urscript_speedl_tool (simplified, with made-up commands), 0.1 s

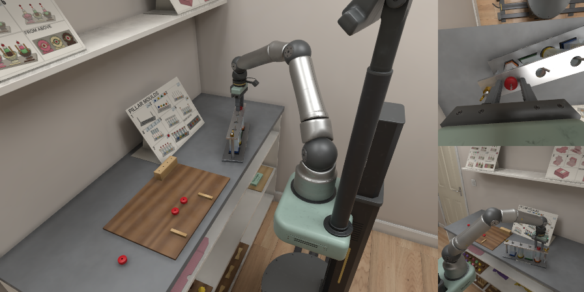R 73 701 1369, 0 100 0, -43 0 -90, 39. Camera 1671, -3 57 82, 100 5 0

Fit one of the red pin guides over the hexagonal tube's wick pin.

speedl(in_tool([0.000, 0.000, 0.000, 0.00, 0.00, 0.00]), a=5)
rq_move(157)
